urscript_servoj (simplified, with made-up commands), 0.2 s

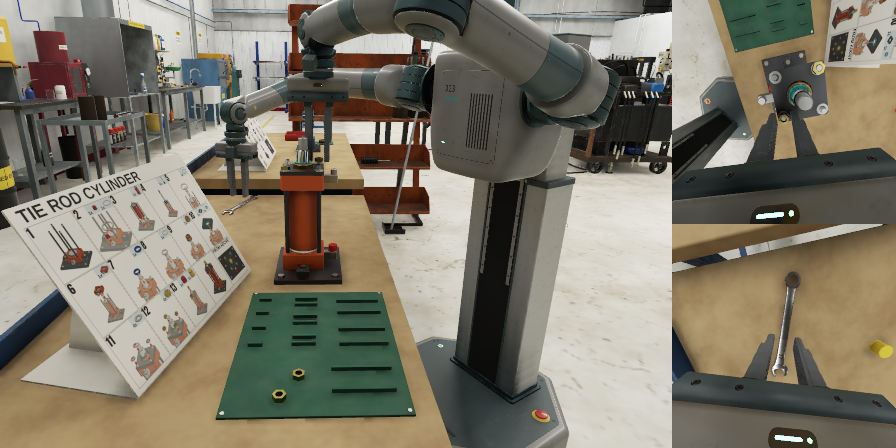R joints 109 82 -125 95 -89 74 -29, 483 -627 45, 0 0 -100, -66 76 0, 34. L joints 110 4 -93 101 -71 85 -27, 476 -106 251, 0 0 -100, 84 -55 0, 25. Torso joints 637. Base. Camera 962 745 430, -50 -80 -33, -85 53 1
right: servoj([1.9106, 1.4340, -2.1842, 1.6592, -1.5477, 1.2884, -0.5068])
right: rq_move(187)
left: servoj([1.9158, 0.0615, -1.6232, 1.7604, -1.2444, 1.4820, -0.4772])
left: rq_move(205)
set_torso([0.637])
set_base([0.000, 0.000, 0.0000])

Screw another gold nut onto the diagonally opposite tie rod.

left: servoj([1.9750, 0.0606, -1.6877, 1.7636, -1.1973, 1.4080, 0.1785])
set_base([0.000, 0.000, 0.0001])
